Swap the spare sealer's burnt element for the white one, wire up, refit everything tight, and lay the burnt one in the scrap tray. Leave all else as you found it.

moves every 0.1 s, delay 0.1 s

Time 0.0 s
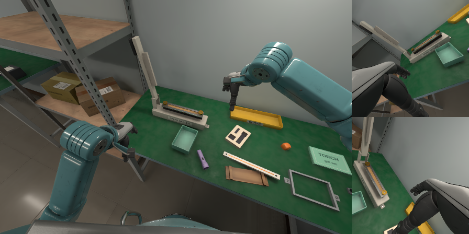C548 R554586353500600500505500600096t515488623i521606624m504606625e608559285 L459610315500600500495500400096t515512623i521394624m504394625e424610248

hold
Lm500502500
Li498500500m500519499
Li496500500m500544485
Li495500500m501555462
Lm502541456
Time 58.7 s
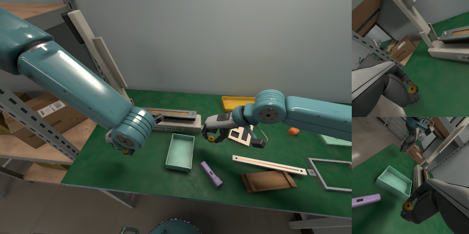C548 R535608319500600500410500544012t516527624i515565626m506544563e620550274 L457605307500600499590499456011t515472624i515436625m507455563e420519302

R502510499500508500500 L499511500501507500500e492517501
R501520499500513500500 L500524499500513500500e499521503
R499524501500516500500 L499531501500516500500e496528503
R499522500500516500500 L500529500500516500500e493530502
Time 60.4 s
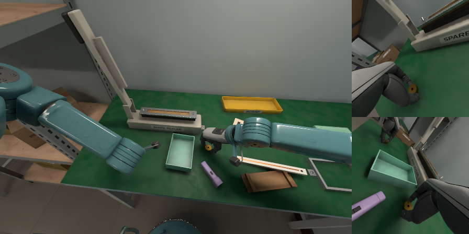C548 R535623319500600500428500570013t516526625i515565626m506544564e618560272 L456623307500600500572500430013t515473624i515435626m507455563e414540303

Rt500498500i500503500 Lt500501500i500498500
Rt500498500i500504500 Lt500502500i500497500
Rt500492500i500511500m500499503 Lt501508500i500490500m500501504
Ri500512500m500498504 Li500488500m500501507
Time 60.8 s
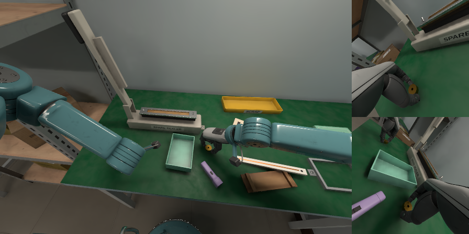C548 R535623319500600499428500570019t516523625i515569625m506544564e618560272 L456623307500600500572500430018t515477624i515431625m507456564e414540303

Ri500511500m500499507 Lt500505500i500489499m500502507
Rt500499500i500507500m500500506 Li500495500m499500506
R500498500m500501506 L500498500i500501500m499500505
R500493500 L500493500i500503500m500499503
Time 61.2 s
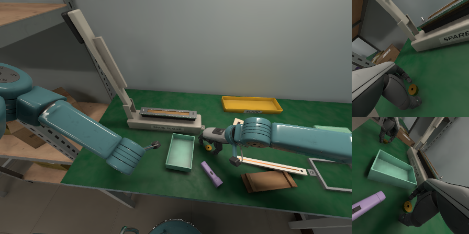C548 R535623318500600499428500570029t516518625i515580625m506543572e618560272 L456623307500600500572500430028t515482624i515421625m506457572e414540303

R500486500500502500500t500505499i500497500 L500485500500502500500i500503500
R500478500500506500500t500510498i501490499m500500498 L500475500500506500500i500502500m500500501
R500471500500511500500t499500500i500496500m500500501 L500464500500511500500m500500501e487471493
R500464500500515500500t500501500i500497500m500500501 L500455500500515500500e483461489
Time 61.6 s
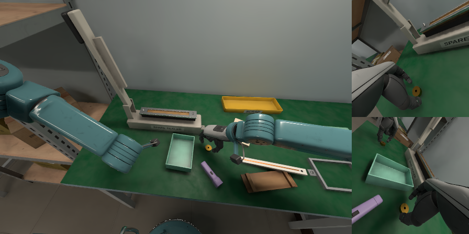C548 R535616318500600499433500574020t516524623i516574625m506544573e618557273 L456615307500600500567500426026t515482624i515424625m506457574e410532301

R500462501500518500500t499494501i499502501 L501454504500518500500
R498463504500519499500e493487513 L504460512500519500500
R495468510500519499500e486487518 L508471524500519500500
R491476517500519500500t500499500e480492522 L512485536500519500500
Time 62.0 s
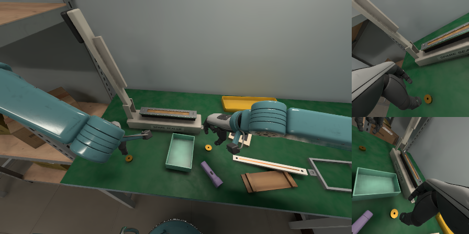C548 R534601320500600500454500589026t515519624i515576626m506544574e615553278 L457597310500600500546500411026t515482624i515425625m506457574e402518295

R488485524500519500500e475497525 L514495546500519500500
R485492531500519500500e469499527 L513499551500519500500
R483497535500519500500 L510500552500519499500
R482500536500519499500 L507501553500519499500
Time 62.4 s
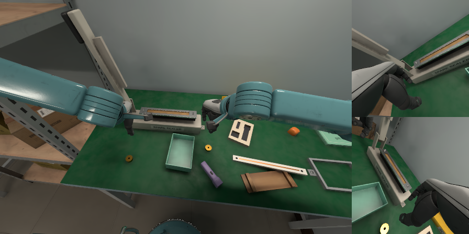C548 R528594333500600499485501599026t515519624i515576626m506544574e603552288 L463594332500600499516499401026t515482624i515425625m506457574e401518293

R483500535501517499500 L505501550501518500500e501502502
R486500530501515500500 L504501543501516500500
R490500523501511500500 L503500533501512499500
R493500515501507500500 L502501522500507499500
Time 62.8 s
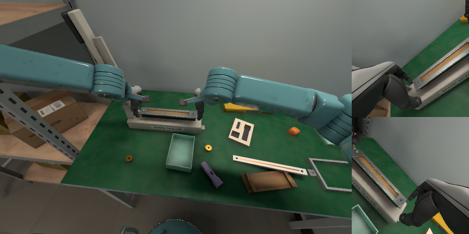C548 R522595344500600499505501600026t515519624i515576626m506544574e590552295 L465594349500600500495500400026t515482624i515425625m506457574e402519295

R495500509501504500500 L501501512500504500500
R498500503500502500500
hold
hold
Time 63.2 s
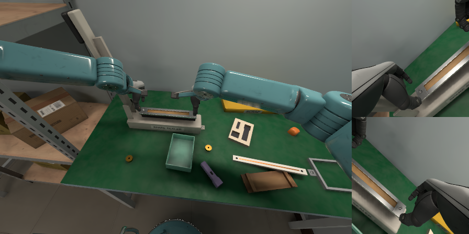C548 R521595348500600500511500599026t515519624i515576626m506544574e587552297 L465595354500600500489500401026t515482624i515425625m506457574e403520295

hold
Li500499500
Lt501506501i500492501
Lt500517501i499481501
Lt500525500i500476500
Lt500524498i501479497
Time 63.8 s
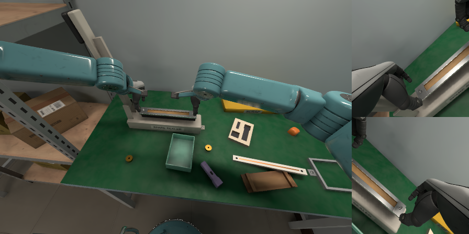C548 R521595348500600500511500599026t515519624i515576626m506544574e587552297 L465595354500600500490500401051t515497626i514407626m506457574e403520295

hold
hold
hold
hold
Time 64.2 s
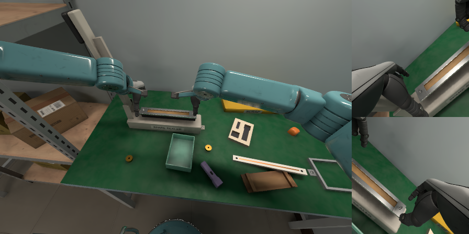C548 R521595348500600500511500599026t515519624i515576626m506544574e587552297 L465595354500600500490500401071t515512623i516395623m506457574e403520295

hold
Rt500499500i500501500
Rt500492501i500509501
Rt500483501i500519500
Rt500476500i500522499
Rt501480499i500520497
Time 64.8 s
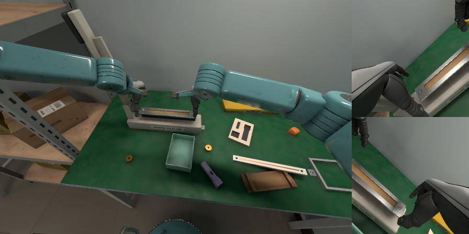C548 R521595348500600500511500599056t515499625i515597626m506544574e587552297 L465595354500600500490500401071t515512623i516395623m506457574e403520295

Rt501486498
Rt500492498
hold
hold
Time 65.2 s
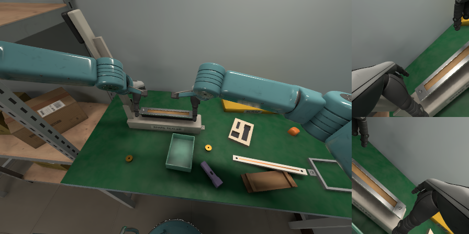C548 R521595348500600500511500599071t515489623i515605624m506544574e587552297 L465595354500600500490500401071t515512623i516395623m506457574e403520295

hold
R500502500t500501500i500497501 L500502500t500499500i499503501
R500503500t500506502i500488502 L500504500t500494501i499513502
R500504500t500512501i500483497 L500505500t500489501i500518496
R500505500t500514500i500486495 L500505500t500486501
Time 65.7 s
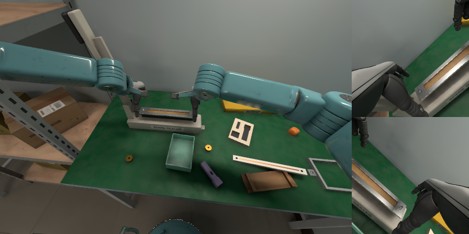C548 R521596348500600500511500599064t515491624i515597625m506544574e587553296 L465596354500600500490500401063t515508624i515403625m506457574e403521295

R500505500t500511498i500490488 L500505500t500487495i500511487
R500505500t500509493i501491485 L500505500t500488489i500506491
R500504500t500511487i500496493 L500504500t501488483i500504492
R500504500t501511486i501498496 L500504500t500492489i500502497
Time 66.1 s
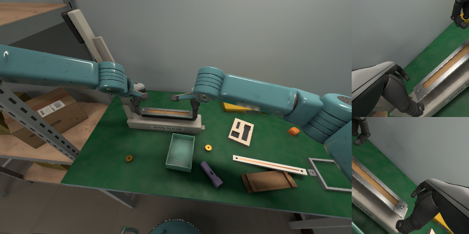C548 R521598348500600500511500599040t515507620i516580611m506544574e587554296 L465598354500600500490500401037t515490617i515419613m506457574e403522296

R500505500t500505498i500497498m500500499 L500505500t499499502i501506495m500500499
R500505500t499497502i500498497m501500500 L500505500t499502502i500502497m499500500
R500505500t500500497i500500499m501500500 L500505500t500500499i500500501m499500500
R500505500t500503496i500499500m500500499 L500505500t500494494i500502500m500500499
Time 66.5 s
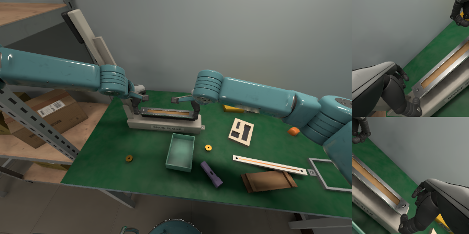C548 R521600348500600500511500599033t516513613i516578608m507544574e587555296 L465600354500600500490500401032t515487612i516422609m506457574e403523296

R500507500t500500496i500500499m499500500 L500508500t500498495i500500499m501500500
R500509501t499500500i500499499 L500510500t500500501i500502498e502504502
R500511500t500503500i501496498m500500499 L500510500t501495498i501504498m500500497e503502502
R500511500t500502497i500501500m500500501 L500510500t501501499i500498500m500500501
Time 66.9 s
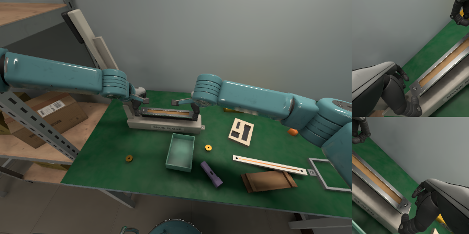C548 R521603348500600500511500599031t515514610i516577607m506544574e587557295 L465603354500600500490500401029t515484609i516424608m507457574e404524297

R500509500 L500509500m500500501
R500508500m500500501 L500508500t500503499
Rt500499499 L500504501i500499500
L500502500
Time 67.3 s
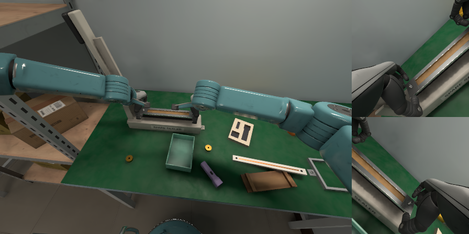C548 R521607348500600500511500599030t516516607i516578607m506544574e587559295 L465607354500600500490500401030t516484607i516422608m506457574e404526298

R500500500
hold
Rt500502499i500497500 Lt500498500i500502500
Rt501505499i501495500 Lt500495500i500504500
Li500505500
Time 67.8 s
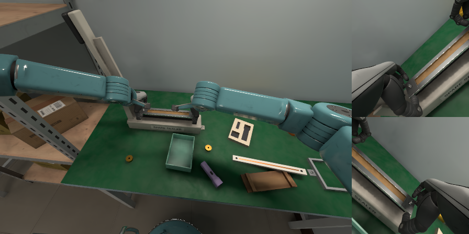C548 R521607348500600500511500599025t516519606i516575607m506544574e587559295 L465607354500600500490500401026t516481607i516425608m506457574e404527298

Rt501505500i501495500 Lt501495500i501505500
Ri500495500 Li501505500
Rt500500501i499500500 Lt500501499i500502499
Rt500501500i500497499m500500499 Lt500497498i501505498m500500498
Rt500505498i501493497m500500497 Lt500493498i501508497m500500497
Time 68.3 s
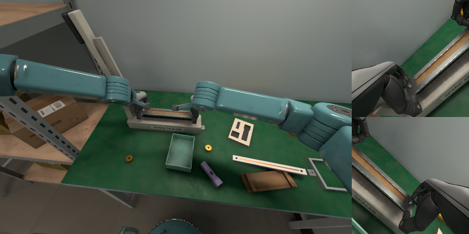C548 R521607348500600500511500599023t517520607i517573608m506544574e587559295 L465607354500600500490500401023t516480606i517428607m506457574e404527298

R500500500t500509497i501490496 L500499500t500491498i501509497m500500497
R500496500i501492497m500500497 L500496500t501490498i502510497m500500497
R500492500t501511497i502490497m500500497 L500492500t501489497m500500497
R500488500m500500497e502491502 L500488500m500500497
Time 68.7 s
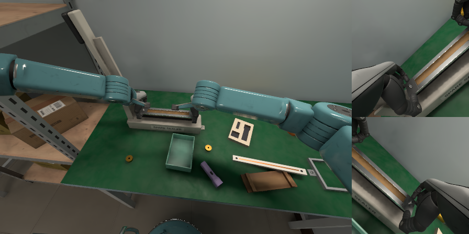C548 R521605348500600500511500599021t516521607i517571607m506544570e587558295 L465606354500600500490500401021t517479607i517429608m506456570e404526297

R500487499m500500497 L500486500i501510496m500500497
R500484499m500500497 L501485499
R499484496 L500485496m500500497
R498489484i501489496m500500497 L499488484
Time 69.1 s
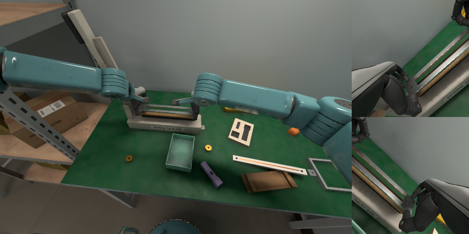C548 R521599346500600500511500599021t517521607i517572608m506544567e587554296 L465599352500600500490500401021t516479607i517429608m506456566e403523296

R496496469 L497495469m500500497e486495490
R495499459m500500497 L496499458e483497488
R494499454 L494500454e482497487
R489500454500500500500 L489500455m500499499e479500484
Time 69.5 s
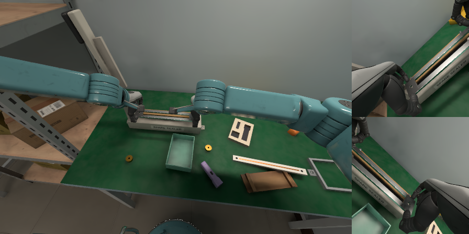C548 R519598329500600500510500599021t516521607i517571608m506544563e589556295 L463598335500600500490500401021t516479607i517429608m507456564e396521291

R481500458m500501499 L482500459e471508478
R468500473e469502510 L469500473e464515468
R457501488e458491514 L458501488e460520459
R452502499e453489513 L452502499e463520455
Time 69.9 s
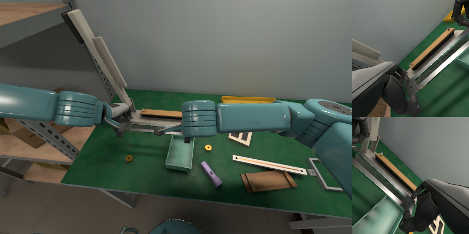C548 R507598319500600500510500599022t516521607i517571608m506545563e577556298 L451598325500600500490500401022t516479607i517429608m506455563e382527278

R453505503e454496507 L453506503e470517457
R460517504e461507501 L460518504500500500500e480518467
R469530504e470514497 L469530504e488519479
R482540502e483520495 L482540502
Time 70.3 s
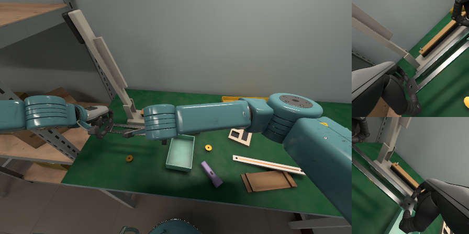C548 R489608321500600500511500599022t516521607i517571608m506545563e560558300 L433608327500600500490500401022t516479607i517429608m506455563e373535264

R493544501e494521493 L493543501
R500540500e499520493 L500540500
R501533500e501521492 L501533500e505516509
R500523500 L500523500
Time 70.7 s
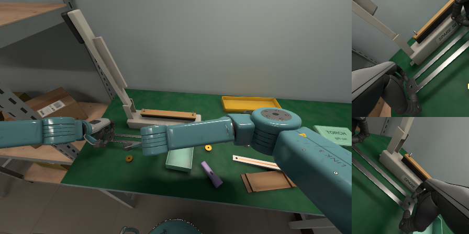C548 R488622321500600500510500599022t517521607i517571608m506545563e558566297 L432622327500600500489500401022t516479607i517429608m506455563e374541267

R500515500 L500515499
R500510499 L500509500
R500507500 L500507500
R500503500
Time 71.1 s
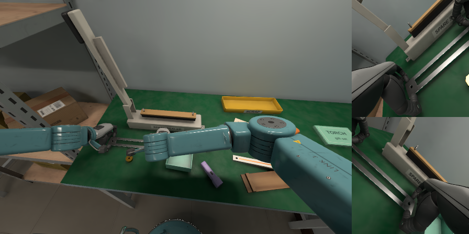C548 R488628321500600500510500599022t516521607i517571608m506545563e558570295 L432628327500600500490500401022t516479607i517429608m506455563e375544268

L500501500
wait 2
R500501500t500508497i501492497 Lt501492497i501508497
Rt500503499i500497499 Lt500497499i500503499
Rt500499500i500501500 Lt500501500i500499500
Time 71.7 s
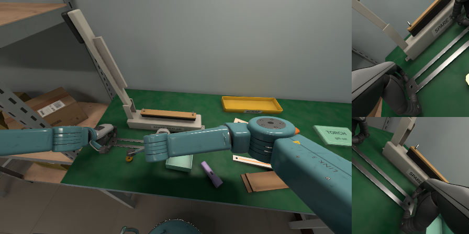C548 R488628321500600500510500599022t516521607i517572608m506545563e558570295 L432628327500600500490500401022t516479607i517429608m506455563e375544268

Rt500498500 Lt500502500
Rt500497500i500502500 Lt500503500i500498500
Rt500497500i500503500 Lt498503500i499498500
Rt499495501i499506500m500500502 Lt499505501i499494500m500500502
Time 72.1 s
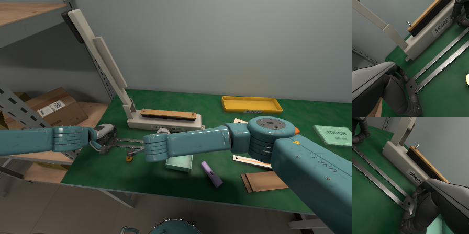C548 R488628321500600500510500599025t516519607i517573608m506545563e558570295 L432628327500600500490500401025t516481607i517427608m506455563e375544268

Rt499497501m500499506 Lt500503500m500501506
Rm500498507 Lt500501500i500497500m500502507
Ri500502500m500499507 Lm500501507
R500499500i500500499m500500506 L500500500m500500505
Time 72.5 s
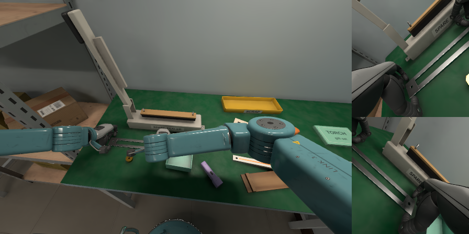C548 R488628321500600500510500599030t516516607i516578608m506543569e558570295 L432628327500600500490500401030t516485607i516422608m506457569e375544268

R500496500i500499500 L500496500t501500500m500499504
R500491500i500499500 L500489500
R500483500 L500478500
R500475500 L500468500
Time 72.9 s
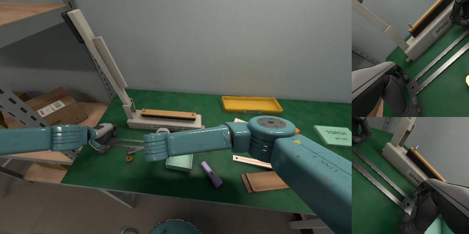C548 R488625321500600500510500599030t516516607i516578607m506543574e558568296 L432625327500600500490500401030t516484607i516422608m506456574e374542267

R501466501 L502459500
R502460501500500500500e503479508 L506453500
R507458506e507476509 L519457498
R515461512e514478507 L533467496
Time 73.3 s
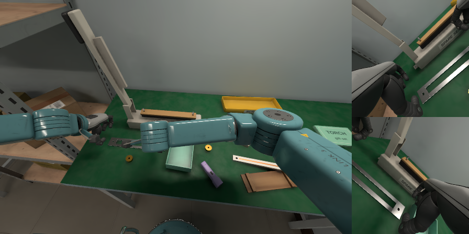C548 R489608322500600500510500599030t516516607i516578607m506543574e560560299 L436605327500600500490500401030t516484607i516422608m506456574e373537264

R525473521m500500501e524484504 L545481496
R532485527e531489501 L551493497e530490546
R536495529e534493498 L550499507e536492548
R537499530e534494496 L544500519e538495543
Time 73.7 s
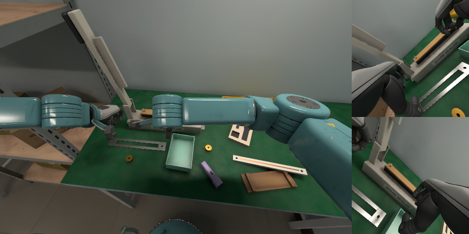C548 R501600332500600500510500599030t516516607i516578607m506543575e572555300 L455600327500600500490500401030t516484607i516422608m506456574e384533282

R537500530 L529500534e532497531
R536500529 L515500546e522498520
R531500525 L507500550e518499515
R526502521 L505501545e517501513
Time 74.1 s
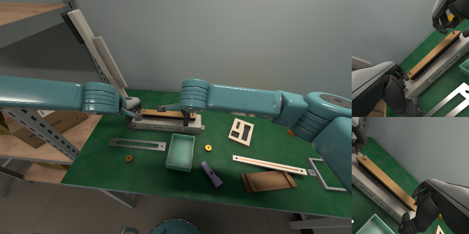C548 R516600344500600500510500599030t516516607i516578607m506543575e584553297 L464600344500600500490500401030t516484607i516422608m506456574e396532293

R516507513 L503505533e512503509
R508512506 L501510520
R502515501 L500514508
R500514500 L500515502
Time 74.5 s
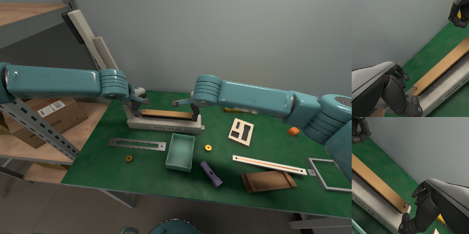C548 R521605348500600500510500599030t516516607i516578607m506543575e587555296 L465604354500600500490500401030t516484607i516422608m506456574e400534296

R500512500 L500514500
R500509500 L499511500
L499506500
R499502499
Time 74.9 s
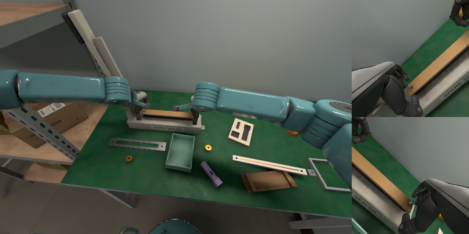C548 R521608348500600500510500599030t516516607i516578607m506543575e587557295 L465608354500600500490500401030t516484607i516422608m506456574e401537296

L500500500
R500500500
Rt500502499i500497500 Lt500498499i500502500
Rt501504499i501495500 Lt500496499i500504500
Lt500495499i500505500
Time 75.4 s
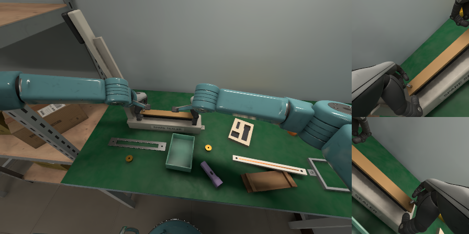C548 R521608348500600500510500599027t516517607i516575608m506543575e587557295 L465608354500600500490500401028t516483607i516424608m506456574e401537296

Rt501505500i501495500 Lt500495500i500505500
Ri501495500 Li501505500
Ri500495500 Li501505500
Rt500502499i500495500 Lt501498500i501505500
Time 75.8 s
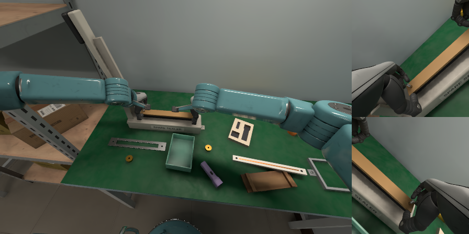C548 R521608348500600500510500599020t517522607i517570608m506543575e587557295 L465608354500600500490500401020t516478607i517429608m506456574e401537296

Ri500495500 Li500505500
Rt501503500i501495500 Lt500497500i500505500
Rt501504500i500501500 Lt500496500i500501500
Rt501504500 Lt500499500
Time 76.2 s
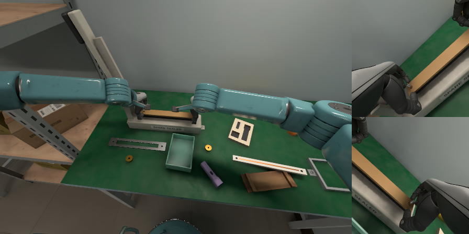C548 R521608348500600500511500599015t517525606i518566608m506543575e587557295 L465608354500600500490500401015t517476607i517434608m506456574e401537296

Rt500501500i500497499m500500499 Lt500498499i501504498m500500499
Rt500503499i501491497m500500497 Lt501494497i502509496m500500497
Rt500507497i502488495 Lt501491496i502511495
Rt500509497i502489495m500500497 Lm500500497
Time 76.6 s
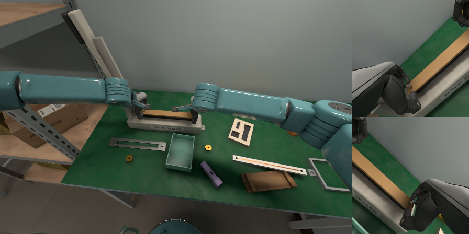C548 R521608348500600500511500599014t517525606i517566608m506543572e587557295 L465608354500600500490500401014t517475606i518434608m507456572e401537296

R500496499i502488495m500500497 L500496500t501490496i502512495m500500497
R500492499m500500497 L500492500m500500497
R500488500m500500497 L500488500m500500497
R499487499m500500497 L500486500
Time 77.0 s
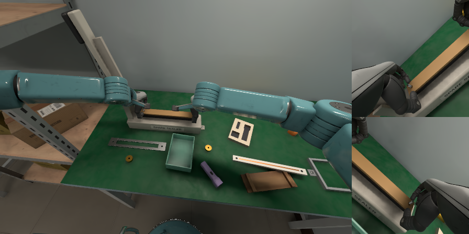C548 R521606348500600500511500599014t517526607i517566608m506544569e587556295 L465606354500600500490500401014t518474607i518434608m507456569e400535296

R499486499 L500486500m500500497
R499486498m500500497 L500487498e499490499
R499487491 L500487491m500500497
R498489482t500509496m500500497 L499490481
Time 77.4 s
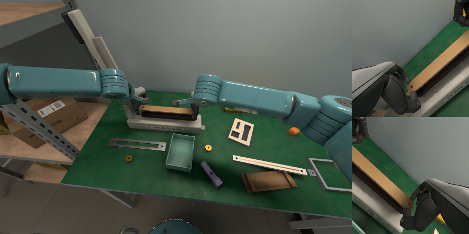C548 R521600346500600500510500599014t517526607i517566608m506544565e588553296 L465599352500600500490500401014t517474607i518434608m507456565e399531295

R496493469e505497498 L497494468
R494498457e504500498 L495498458m500499498
R492500451m500501499e501504499 L493500452
R489501453e493506501 L489500453
